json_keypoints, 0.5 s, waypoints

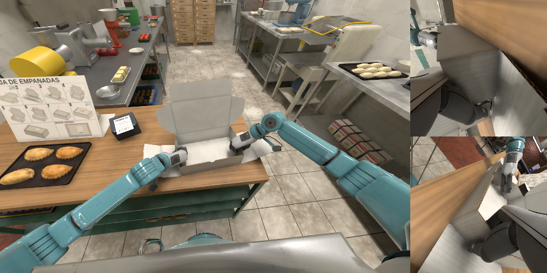R 475 -196 20, 18 -8 -98, 1 100 -8, 0, tips 16 39 123, 19 51 124, 5 51 125. L 487 89 29, 77 17 -61, -19 98 4, 0, tips 13 -39 124, 23 -50 124, 3 -52 125. Base. Camera 119 -7 558, 65 -6 -76, -9 -100 0
{"right": {"points": [453.7, -185.6, 137.4, 475.0, -205.6, 20.5, 475.2, -185.6, 18.9], "thumb": [16.2, 39.4, 123.4], "index": [18.9, 51.2, 124.4], "middle": [5.2, 50.9, 124.5]}, "left": {"points": [394.2, 68.5, 102.4, 484.8, 98.8, 29.2, 488.5, 79.2, 28.4], "thumb": [13.4, -39.0, 124.2], "index": [23.3, -50.4, 124.2], "middle": [2.6, -51.9, 124.9]}, "base": [0.0, 0.0, 0.000]}

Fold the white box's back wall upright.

{"right": {"points": [453.8, -185.9, 133.2, 474.6, -206.2, 16.3, 474.9, -186.3, 14.6], "thumb": [23.4, 69.7, 107.3], "index": [19.9, 38.3, 118.8], "middle": [4.6, 43.1, 121.0]}, "left": {"points": [399.7, 66.0, 95.4, 483.7, 97.3, 15.0, 487.5, 77.7, 13.9], "thumb": [24.1, -71.0, 108.1], "index": [19.2, -35.4, 116.2], "middle": [4.4, -41.7, 120.5]}}
